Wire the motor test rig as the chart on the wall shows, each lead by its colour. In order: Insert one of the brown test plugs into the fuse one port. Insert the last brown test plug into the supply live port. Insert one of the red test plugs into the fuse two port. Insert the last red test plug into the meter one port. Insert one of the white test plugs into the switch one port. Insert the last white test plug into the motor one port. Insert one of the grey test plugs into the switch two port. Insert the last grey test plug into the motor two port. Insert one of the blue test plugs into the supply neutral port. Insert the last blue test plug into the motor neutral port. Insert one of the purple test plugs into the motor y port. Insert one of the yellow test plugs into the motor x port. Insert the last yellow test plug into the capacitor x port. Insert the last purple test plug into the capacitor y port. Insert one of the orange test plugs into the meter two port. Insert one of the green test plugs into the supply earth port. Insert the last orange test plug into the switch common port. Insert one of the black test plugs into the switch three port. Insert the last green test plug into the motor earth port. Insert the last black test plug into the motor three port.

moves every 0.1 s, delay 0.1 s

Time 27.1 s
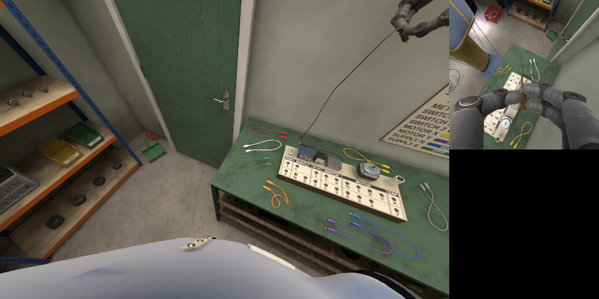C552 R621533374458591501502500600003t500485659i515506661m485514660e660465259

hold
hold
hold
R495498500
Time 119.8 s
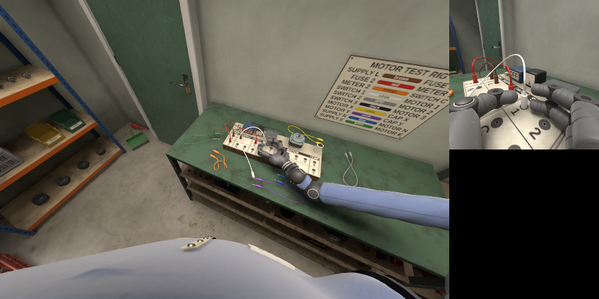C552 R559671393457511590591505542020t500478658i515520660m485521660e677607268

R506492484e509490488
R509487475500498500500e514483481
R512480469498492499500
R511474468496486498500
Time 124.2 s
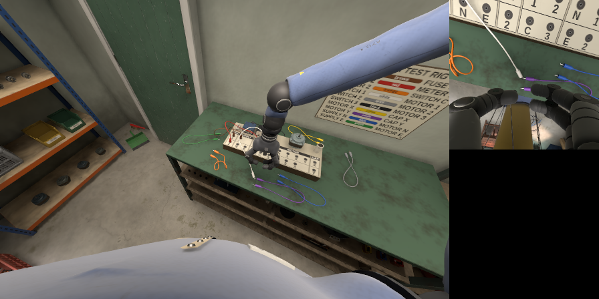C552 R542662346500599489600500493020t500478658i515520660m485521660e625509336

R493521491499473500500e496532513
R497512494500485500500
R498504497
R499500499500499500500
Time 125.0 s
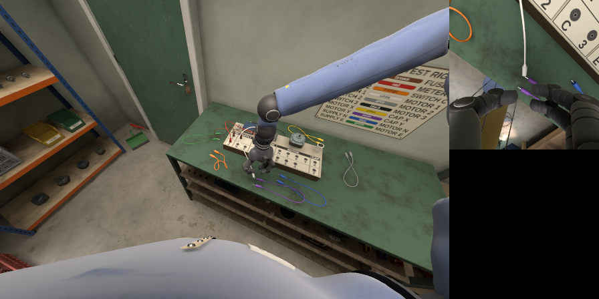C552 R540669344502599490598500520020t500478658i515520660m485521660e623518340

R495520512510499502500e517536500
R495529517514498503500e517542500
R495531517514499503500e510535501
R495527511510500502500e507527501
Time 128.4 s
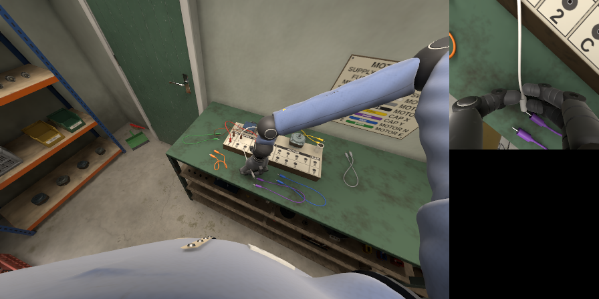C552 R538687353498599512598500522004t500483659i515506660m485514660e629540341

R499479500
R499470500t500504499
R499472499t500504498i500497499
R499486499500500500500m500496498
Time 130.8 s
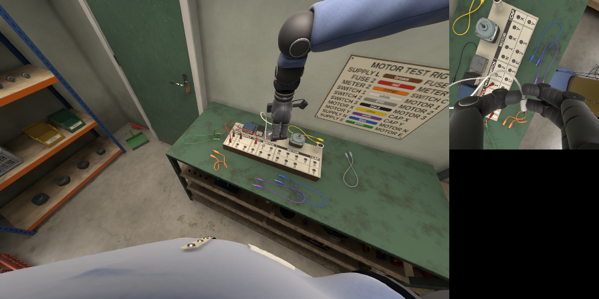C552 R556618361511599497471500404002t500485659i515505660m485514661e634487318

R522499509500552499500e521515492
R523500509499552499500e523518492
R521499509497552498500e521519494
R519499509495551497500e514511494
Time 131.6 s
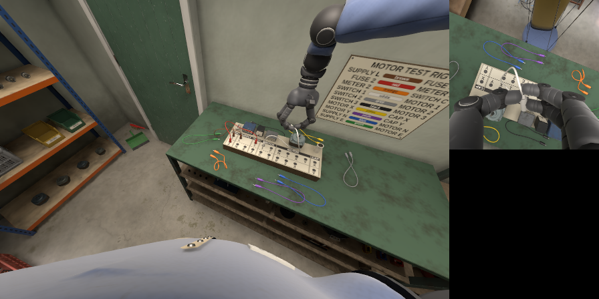C552 R575617369492596475406500533002t500485659i515505660m485514661e652499309

R519500507488542507500e538537478
R514500504491534509500e537540475
R511501502492531509500e537544472
R511503502492531510500e539544464
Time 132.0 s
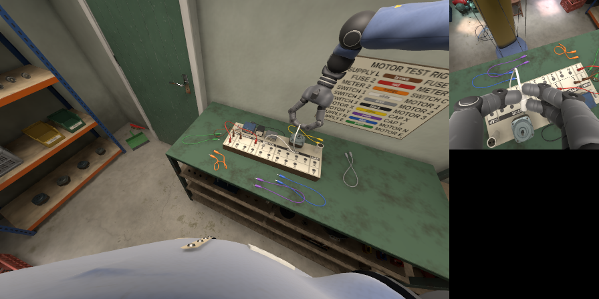C552 R582618372463589472442501582002t500485659i515505660m485514661e667516298

R512504503493533513500e541547454
R513507502495534514500e541549444
R511510501497532515500e538549439
R509512500499531515500e534549435
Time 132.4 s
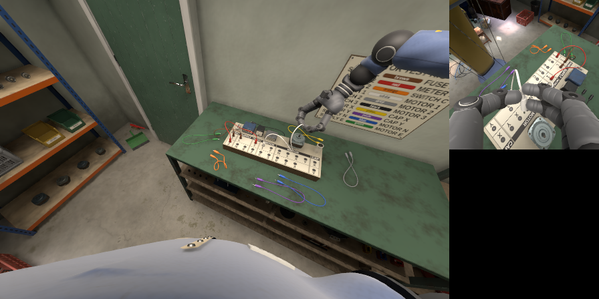C552 R588621374437577489488504599002t500485659i515505660m485514661e684536275

R508513500500530515500e527544435
R506517499502531516500e523542430
R505520499505531516500e518537431
R504522498506531516500e512532436
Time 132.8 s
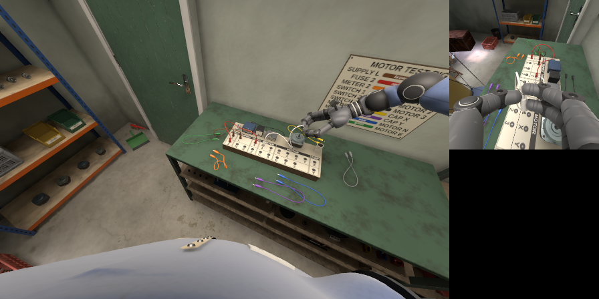C552 R591627375424561522533507594002t500485659i515505660m485514661e693552249

R502525498507532516500e508526443
R500527497509529514500
R498526498510527512500
R496528498510526511500
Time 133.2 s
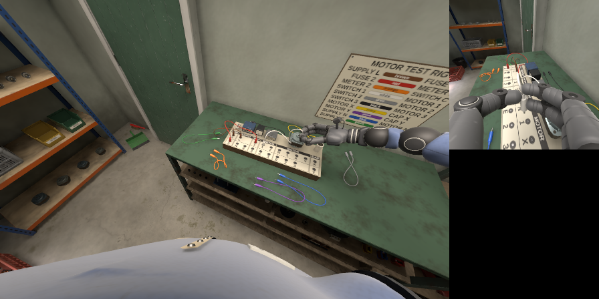C552 R593636376429544556565509575002t500485659i515505660m485514661e695560233

R495532499509524510500
R495536500509522508500
R494535502508518505500
R493531505506511503500
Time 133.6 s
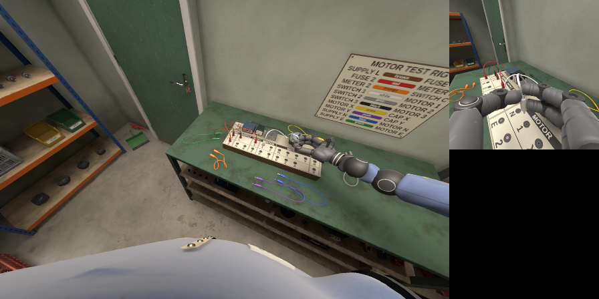C552 R593652377451525584587513547002t500485659i515505660m485514661e694574235

R492524507504506502500
R493515506
R495507503
hold
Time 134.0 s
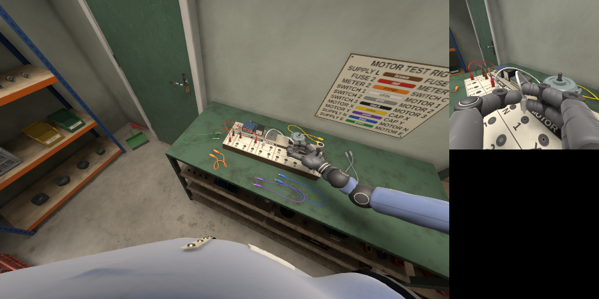C552 R591662380457520588590513541002t500485659i515505660m485514661e692582241

hold
hold
hold
R500504497499501499500
R502508496
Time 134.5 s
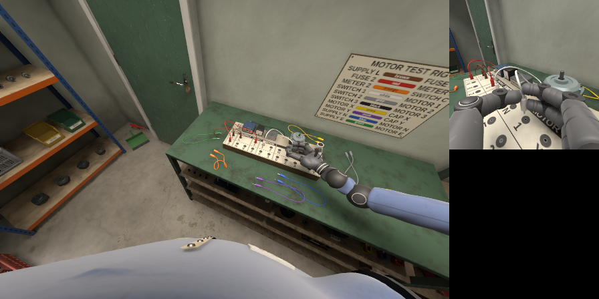C552 R591662380458520588591513540002t500485659i515505660m485514661e692582241

R501506498499500499500
R499504500
R497503502
R497503502
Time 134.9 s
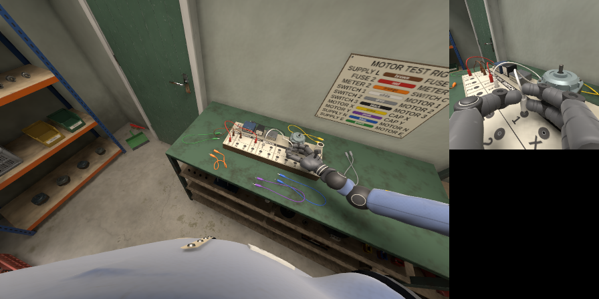C552 R592666380458522588591512540002t500485659i515505660m485514661e691583242

R498502501
R498502500
R498502499
R499502498
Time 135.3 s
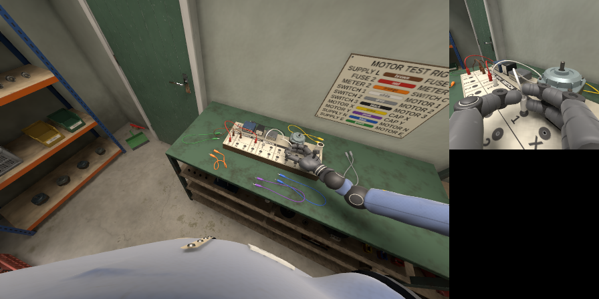C552 R591667380458522588591512540002t500485659i515505660m485514661e691584243

hold
R499501499
hold
hold
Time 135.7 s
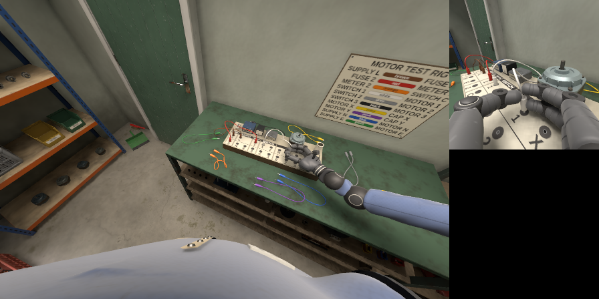C552 R591667380458521588591512540002t500485659i515505660m485514661e691585243

R499501499t500510494i500492496m500490495
R499502499t500515490i500488493m500486492
R499505499t500516490
R499507498m500485492
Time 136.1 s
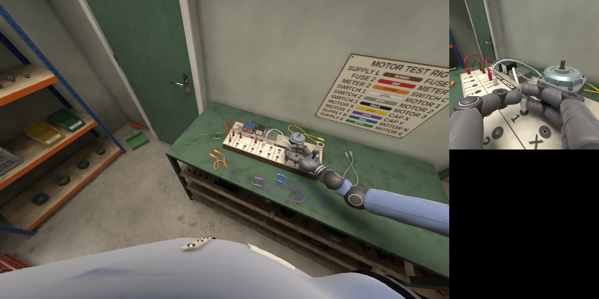C552 R591668380458522588591512540000t500485658i515503659m485514661e691585243

R499507498
R499509498
R498509498
R498507499
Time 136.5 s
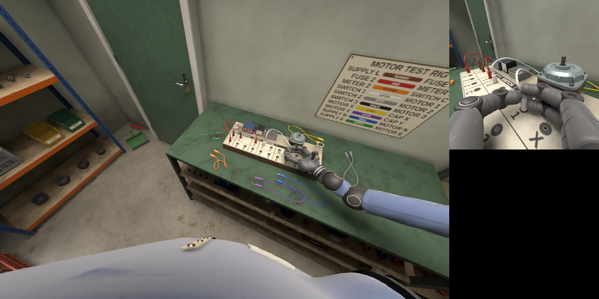C552 R591670381458521588591512540000t500486658i515503659m485514661e691586244

hold
R499506498
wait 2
R499502497t500513492i500492494m500487493
R499500497t500505496i500502498m500495496
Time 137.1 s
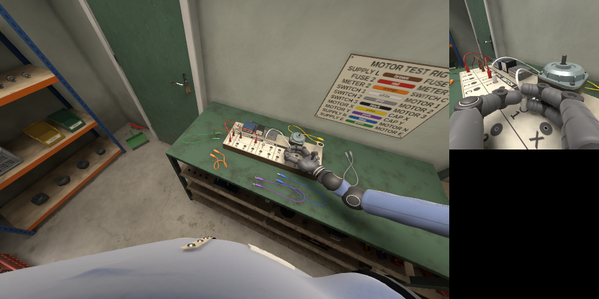C552 R591670381458522588591512540000t500486658i515503659m485514661e691586244

R499499497t500496500i500513500m500503498
Rt500492501i500517501m500507499
R500499496t500492501i500516501m500507500
R500498496i500509501
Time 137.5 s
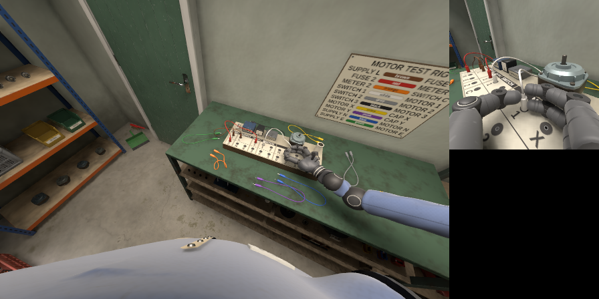C552 R591670380458522588591512540014t500481658i515516659m485518660e691586243

Rt500498500i500503500m500502500
hold
Rt500501500i500499500m500499500
hold
R499498499
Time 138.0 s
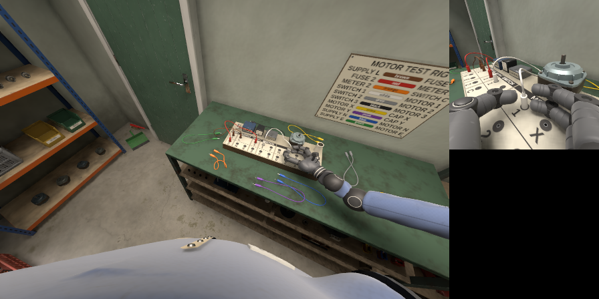C552 R591670379458522588591512540021t500478659i515521660m485521660e691586243

R501498497
R502497493
R506493484e504490486
R510487475e506484477
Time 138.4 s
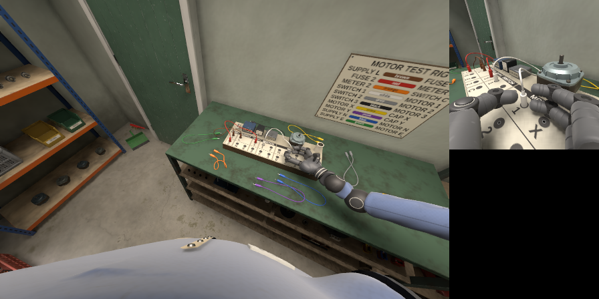C552 R593669375458522588591512540020t500478659i515521660m485520660e692584239

R512475471499500499500
R512464472497499498500
R510451480494498496500
R507444491491496494500
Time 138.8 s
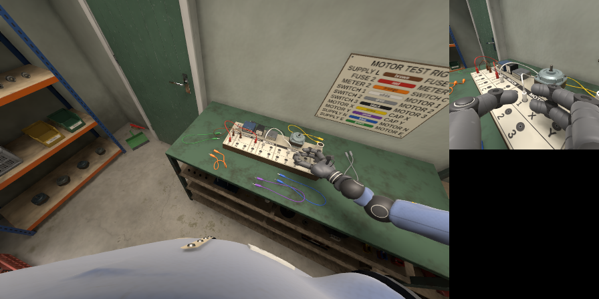C552 R598654365459527587591511540020t500478659i515521660m485520660e695570222

R507446499488493493500
R510453503487491492500
R511460504488491492500
R508474503492493494500
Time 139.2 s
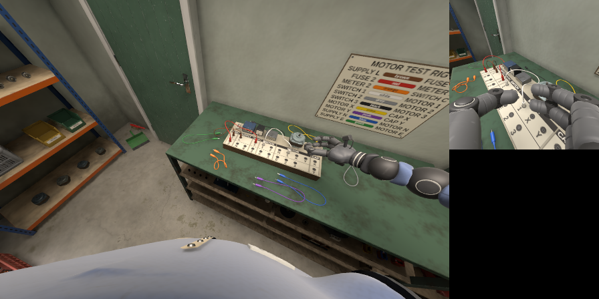C552 R603634365454546576587509548020t500478659i515521660m485520660e695559211

R504487502496496497500
R501495501498498498500
R501495501498498498500
R501495500498498499500
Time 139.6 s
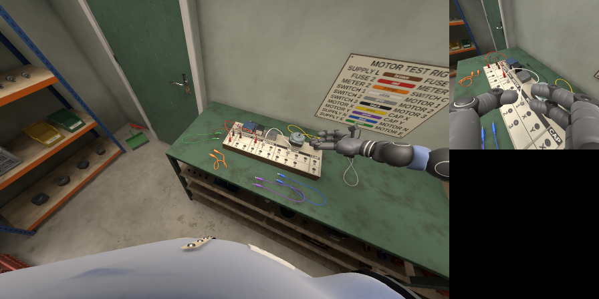C552 R604631365452551571585508552020t500478659i515521660m485520660e695558211

R502496500499498499500
R502496500499498498500
R501495500499498498500
R500495500499498499500
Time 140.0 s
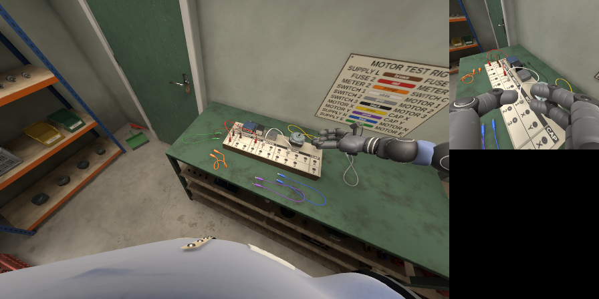C552 R606629366451553569584507554020t500478659i515521660m485520660e695557211

R500496500498498499500
R501495500
R501495500499499498500
R502496500498498498500
